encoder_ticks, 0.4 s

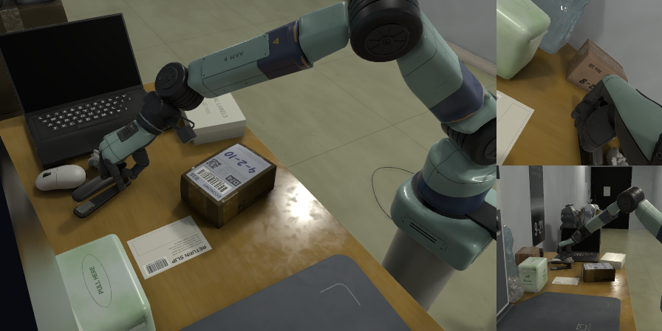R joints -63 50 -25 73 -101 -38 95, 435 604 107, 3 19 -98, 17 97 19, 0, tips 21 44 80, 18 46 124, 6 44 74, -10 40 66, -22 39 60. Camera -165 808 712, 54 -50 -67, -65 -76 4
1334,2620,1768,2881,900,1615,3134,0,21,44,80,18,46,124,6,44,74,-10,40,66,-22,39,60

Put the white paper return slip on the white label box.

1125,2549,1600,3016,631,1542,3436,0,21,44,81,17,48,125,6,44,74,-10,40,66,-22,38,60
